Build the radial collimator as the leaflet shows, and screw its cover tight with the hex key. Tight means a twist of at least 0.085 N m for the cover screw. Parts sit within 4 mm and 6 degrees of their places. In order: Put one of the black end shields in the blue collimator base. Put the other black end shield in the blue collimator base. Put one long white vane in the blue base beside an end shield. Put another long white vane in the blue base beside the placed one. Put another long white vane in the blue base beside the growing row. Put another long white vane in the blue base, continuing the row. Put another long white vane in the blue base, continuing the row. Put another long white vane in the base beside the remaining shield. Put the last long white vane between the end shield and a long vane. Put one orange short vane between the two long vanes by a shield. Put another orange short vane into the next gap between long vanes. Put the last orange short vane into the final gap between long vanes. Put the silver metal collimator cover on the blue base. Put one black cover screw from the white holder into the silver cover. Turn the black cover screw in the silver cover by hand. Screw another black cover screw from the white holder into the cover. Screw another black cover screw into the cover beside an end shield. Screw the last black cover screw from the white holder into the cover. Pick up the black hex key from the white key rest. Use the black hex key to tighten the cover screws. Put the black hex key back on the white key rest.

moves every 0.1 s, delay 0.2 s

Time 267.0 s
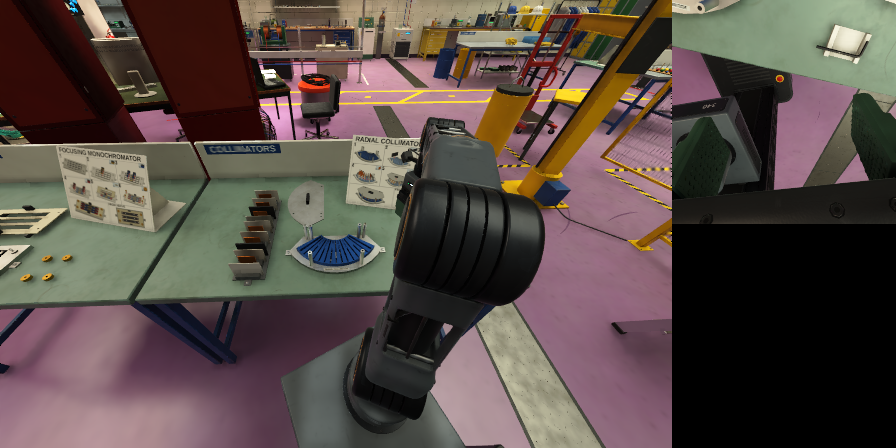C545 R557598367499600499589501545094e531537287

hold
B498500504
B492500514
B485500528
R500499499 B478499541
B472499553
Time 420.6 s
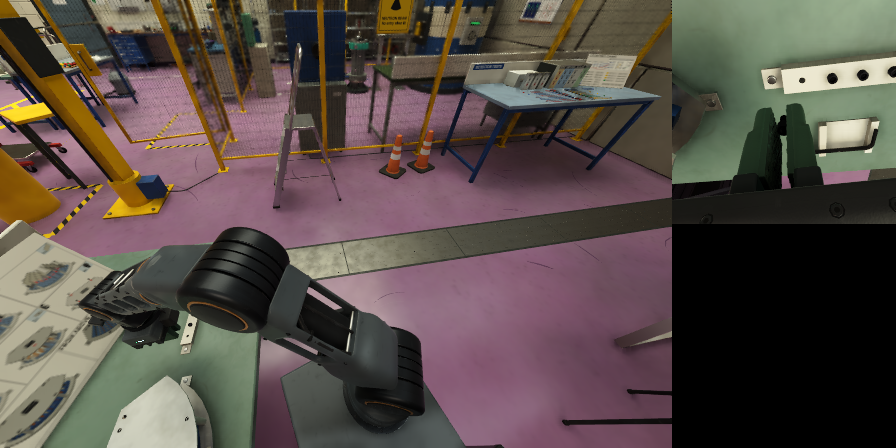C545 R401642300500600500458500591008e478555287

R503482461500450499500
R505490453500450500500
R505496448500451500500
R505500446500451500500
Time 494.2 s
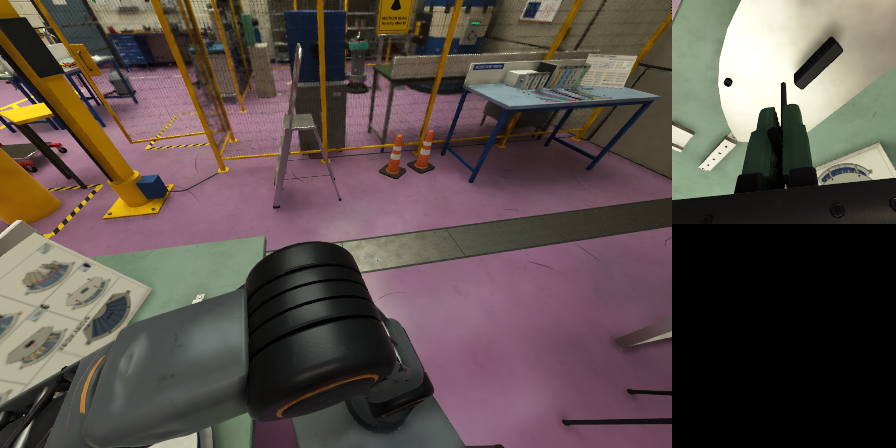C545 R422620241501600501464501407004e496545267

R480500453500466500500
R481501456499468500500
R486507468499477500500
R492512482499487501500
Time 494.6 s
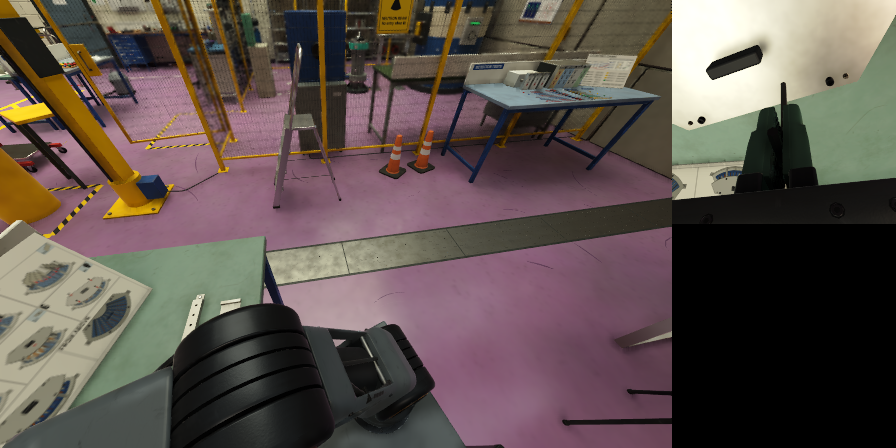C545 R413620221501600501514501401004e485553257

R496515493
R499516498
R500511500500500500500
hold
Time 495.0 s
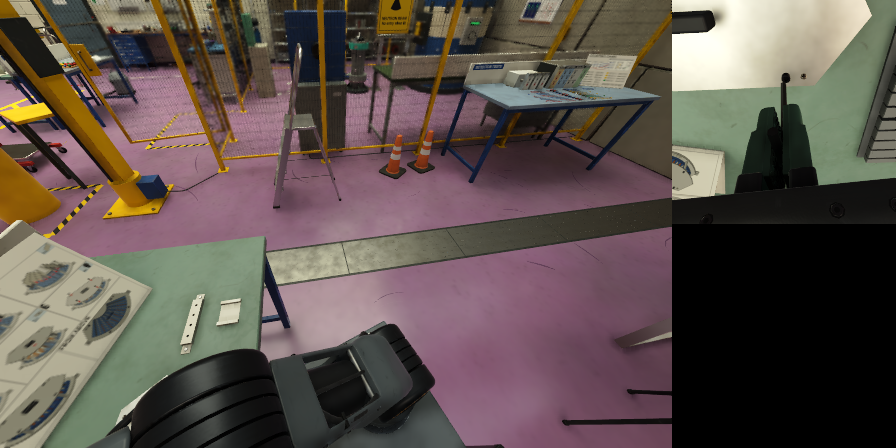C545 R410625214500600500531500405004e482557254

hold
hold
hold
R497502499
R495504498
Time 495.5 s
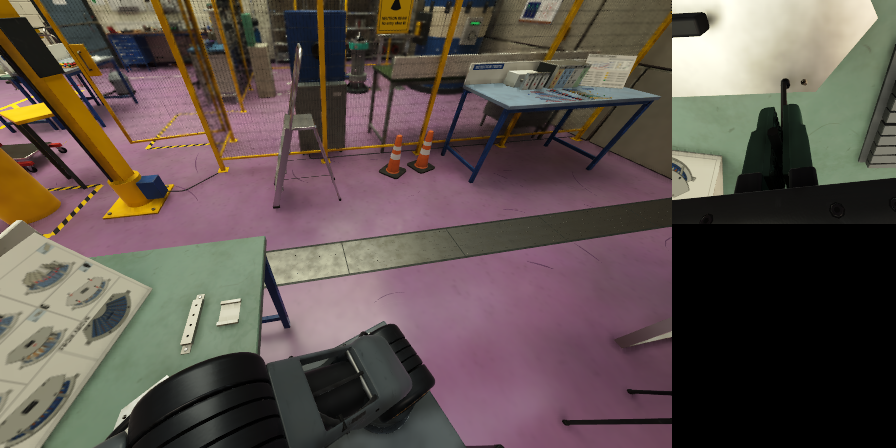C545 R410627214500600500531500405004e482557254

R496504499
R498503500
R500503500
R500504500
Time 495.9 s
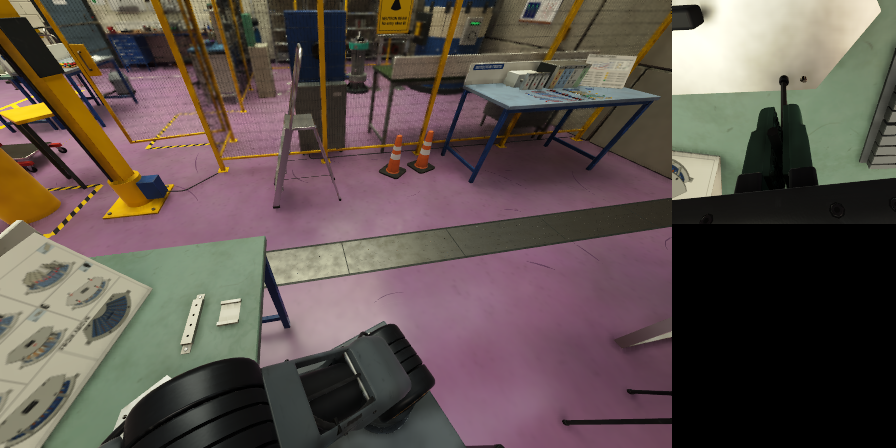C545 R408629213500600500531500405004e480558253

hold
hold
R500502500500514500500
R500502500500528500500
R500502501500534500500
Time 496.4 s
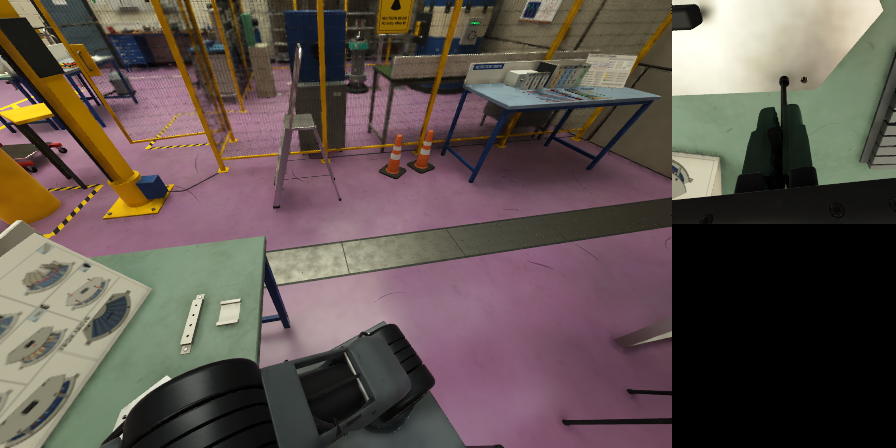C545 R408629213500600500528500404004e480558253

R500502501500534500500
R501502501500534500500
R501502501500534499500
R501502501499534499500
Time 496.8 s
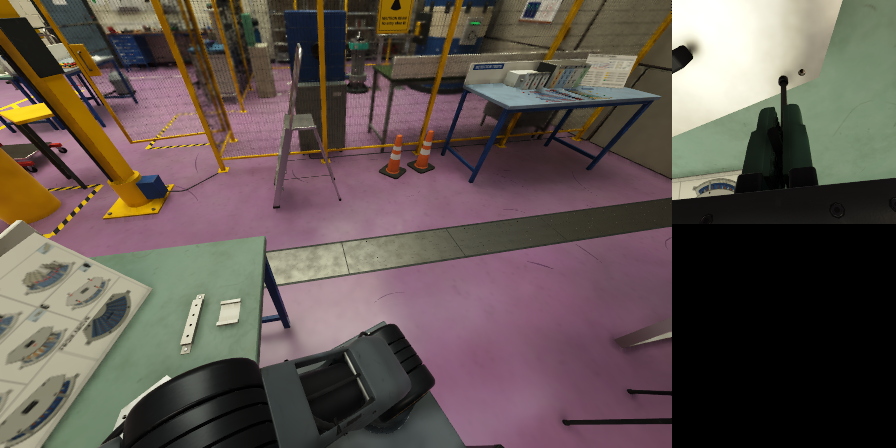C545 R408629213500600500480500402004e480558253

R500502500500534500500
R500501500500534500500
R500500500500534500500
R500500501500534501500
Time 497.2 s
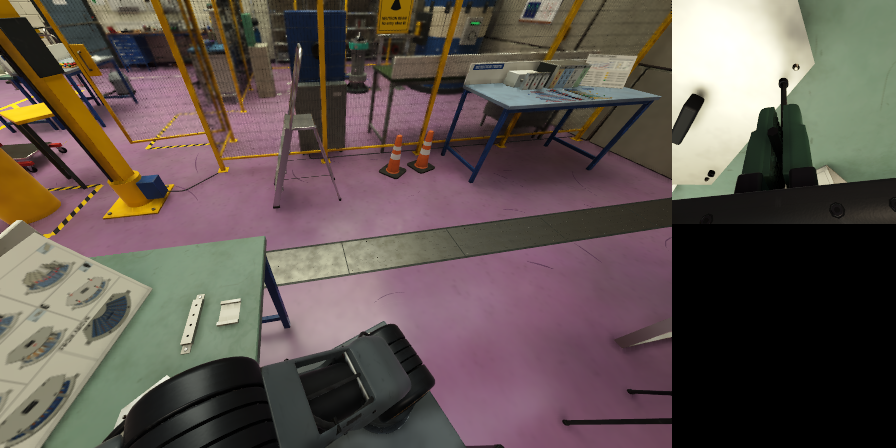C545 R408629214501600500434500424004e480559253

R500500500500497500500
hold
hold
hold
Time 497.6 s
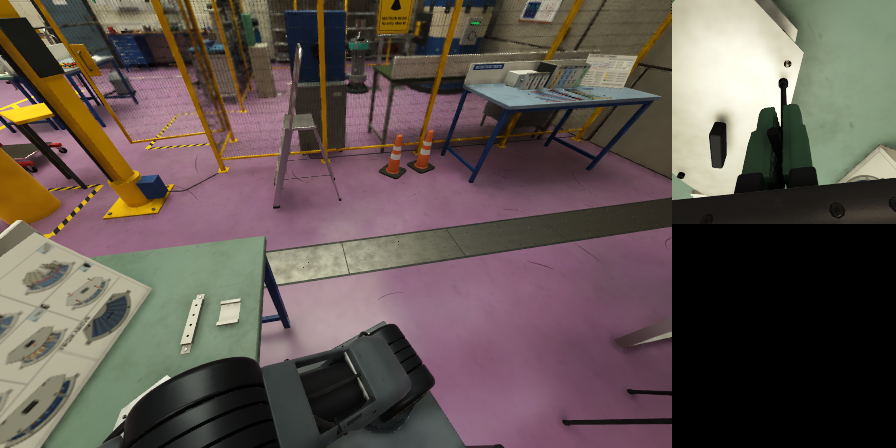C545 R408629214501600500422501437004e480559253

hold
R500497500
R500495500
R500494500
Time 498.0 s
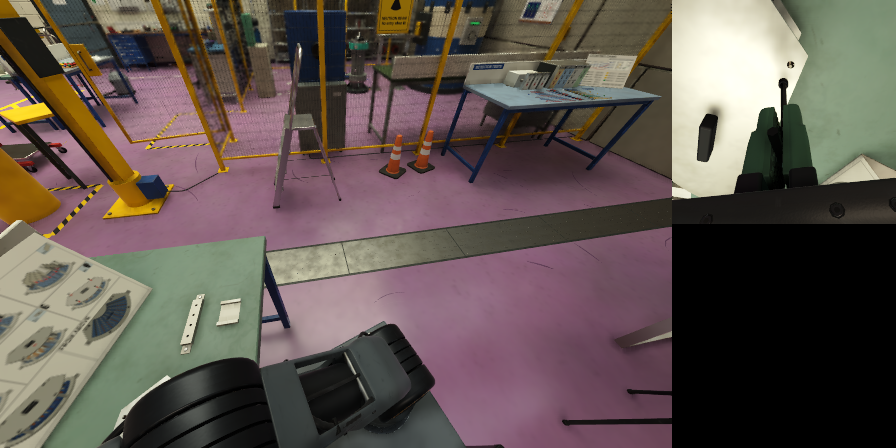C545 R408629214501600500423501436004e480558253

R501494500500499500500
R502492501500491500500
R507490502500481500500
R521493504500469500500
